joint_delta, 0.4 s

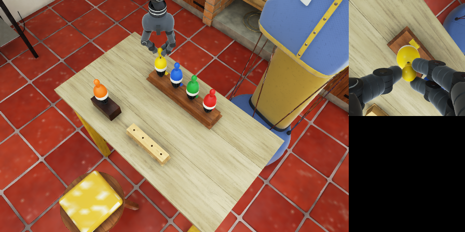R joints 123 53 -123 130 -74 11 17, 584 -305 210, 0 0 -100, -83 56 0, 12, tips 0 -18 177, 15 16 178, -15 16 178. Torso joints 734. Base. Camera 981 293 992, -30 -36 -88, -80 60 2

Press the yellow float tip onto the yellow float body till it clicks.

R492500498499504492500488t500506498i500496499m500495498 B500500500
